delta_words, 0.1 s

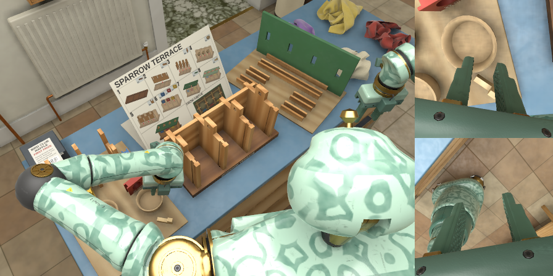R 457 741 564, 0 100 1, 99 0 13, 44. L -147 907 407, -23 97 3, 96 22 15, 26. Base. Camera 1005, 0 83 55, 100 0 0

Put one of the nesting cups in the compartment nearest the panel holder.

R right 0 tipaway 0 L down 8 near 1 tipaway 0 B500500500
